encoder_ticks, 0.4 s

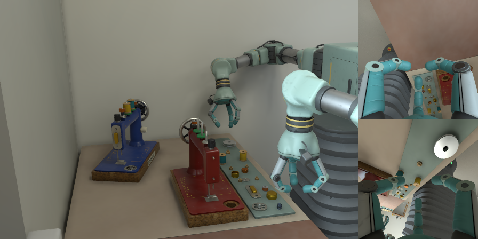R joints 92 84 -100 110 -93 87 -6, 364 -378 121, -3 44 -90, -100 -3 1, 62, tips 0 -39 140, 34 19 141, -33 19 140. L joints 91 67 -84 132 -124 116 44, 359 300 168, 0 0 -100, 95 30 0, 33, tips 0 24 133, 21 -12 132, -21 -12 132. Torso joints 350. Base. Camera 711 1112 600, -10 -95 -29, -99 11 -3
3095,3006,912,3303,993,3039,1976,62,0,-39,140,34,19,141,-33,19,140,3079,2807,1095,3546,634,3370,2547,33,0,24,133,21,-12,132,-21,-12,132,350,0,0,2048

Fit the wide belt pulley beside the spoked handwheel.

3040,3000,855,3406,628,3051,2155,62,0,-39,141,34,19,141,-34,19,140,3079,2806,1095,3546,634,3371,2547,33,0,24,133,21,-13,133,-22,-13,133,350,0,0,2048
